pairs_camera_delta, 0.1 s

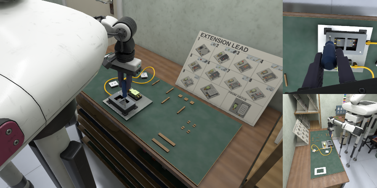R -64 -35 745, -5 77 64, -88 -34 33, 22. Base. Camera 636, 2 -76 -65

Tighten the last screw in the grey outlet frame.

position x=-1 y=+0 z=-1 rotation rx=+1.2 ry=-23.1 rz=-20.0 grip=-9 | base forward=+0 left=+0 turn_left=+0.0
